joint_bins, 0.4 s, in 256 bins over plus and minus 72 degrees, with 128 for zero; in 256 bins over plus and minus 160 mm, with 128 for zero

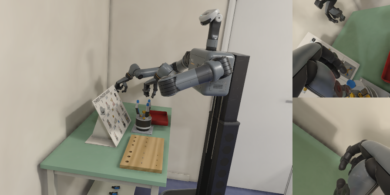R joints -6 68 -9 108 39 -56 47, 527 -479 169, -1 0 -100, 94 -33 -1, 7, tips 17 30 107, 25 63 109, 6 44 75, -13 40 67. L joints 69 21 -84 123 32 -79 70, 353 -182 241, 3 4 -100, -68 74 1, 24, tips 16 -26 124, 25 -67 125, 6 -67 125, -13 -40 66. Torso joints 759. Base. Camera 692 1313 679, -20 -94 -29, -98 18 8

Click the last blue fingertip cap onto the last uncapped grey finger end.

128 128 128 128 128 128 128 18 128 128 128 128 128 128 128 128 128 128 128 128 125 133 130 133 126 121 136 123 128 137 128 129 119 128 128 119 128 128 128 128 128 128 128 128
